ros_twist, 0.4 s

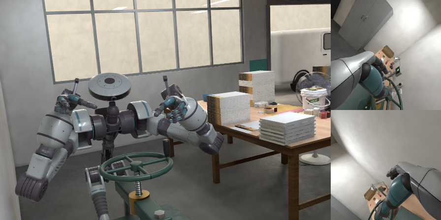R 616 -270 1371, 88 42 -20, 46 -88 14, 119, tips 21 -14 152, 30 130 154, 6 130 155. L 802 30 1319, 43 -87 -25, -88 -47 12, 44, tips 21 -26 153, 30 -91 154, 6 -91 155. Camera 2038 -535 1596, -89 41 -19, 43 90 -7

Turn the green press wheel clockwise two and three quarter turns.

right_twist: {linear: {x: 0.000, y: 0.000, z: 0.000}, angular: {x: 0.00, y: 0.00, z: 0.00}}
right_gripper: {position: 0.119}
right_thumb: {thumb_x: 0.000, thumb_y: 0.000, thumb_z: 0.000}
right_index: {index_x: 0.000, index_y: 0.000, index_z: 0.000}
right_middle: {middle_x: 0.000, middle_y: 0.000, middle_z: 0.000}
left_twist: {linear: {x: 0.174, y: -0.105, z: -0.070}, angular: {x: -0.12, y: -0.21, z: 0.00}}
left_gripper: {position: 0.044}
left_thumb: {thumb_x: 0.000, thumb_y: 0.000, thumb_z: 0.000}
left_index: {index_x: 0.000, index_y: 0.000, index_z: 0.000}
left_middle: {middle_x: 0.000, middle_y: 0.000, middle_z: 0.000}
